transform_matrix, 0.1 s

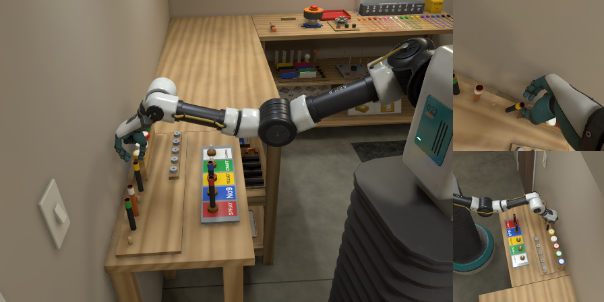R 677 -415 145, 0 0 -100, 97 -26 0, 22, tips 15 28 124, 24 66 125, 7 65 125, -10 40 66, -22 39 60. Base. Camera 544 519 784, -12 -81 -57, -99 17 -3
matrix: 0.259 0.966 0.000 0.677 0.966 -0.259 -0.001 -0.415 -0.001 0.000 -1.000 0.145; gripper: 0.022; thumb: 0.015 0.028 0.124; index: 0.024 0.066 0.125; middle: 0.007 0.065 0.125; ring: -0.010 0.040 0.066; little: -0.022 0.039 0.060
base: 0.000 0.000 0.000

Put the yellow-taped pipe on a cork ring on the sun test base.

matrix: 0.261 0.965 0.006 0.677 0.965 -0.261 -0.005 -0.415 -0.003 0.007 -1.000 0.138; little: -0.021 0.039 0.059
